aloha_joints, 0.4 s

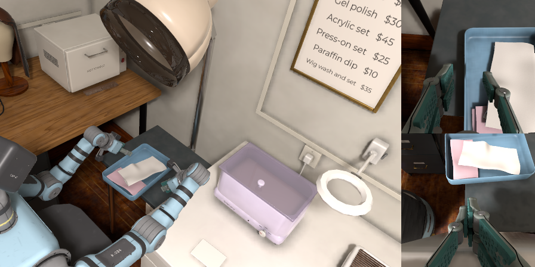R joints 63 -7 49 34 -106 108, 541 -7 777, -1 57 -82, 100 0 0, 0. L joints 35 11 88 7 -84 4, 590 300 711, 63 6 -77, 9 -100 0, 45. Torso joints 133. Camera -64 -542 1780, 62 43 -66, 66 -74 14
[0.619, 0.190, 1.537, 0.124, -1.471, 0.061, 0.37, 1.105, -0.128, 0.863, 0.588, -1.847, 1.881, 0.00, 0.133]

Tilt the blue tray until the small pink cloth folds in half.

[0.628, 0.196, 1.517, 0.124, -1.449, 0.063, 0.37, 1.106, -0.127, 0.860, 0.589, -1.846, 1.880, 0.00, 0.133]
